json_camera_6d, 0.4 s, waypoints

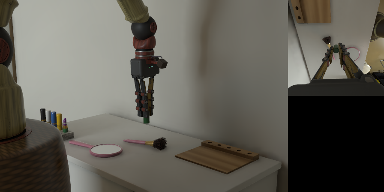R 9 49 1360, 3 98 21, -70 17 -69, 19. Base. Camera 477, -1 -98 -21
{"arm": {"position": [0.009, 0.049, 1.360], "rotation": [0.715, 0.121, -0.689, -0.699, 0.170, -0.695], "gripper": 0.019}, "base": [0.000, 0.000, 0.000]}

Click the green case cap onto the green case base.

{"arm": {"position": [-0.124, 0.037, 1.427], "rotation": [0.756, 0.123, -0.643, -0.655, 0.174, -0.736], "gripper": 0.000}, "base": [0.000, 0.000, 0.000]}
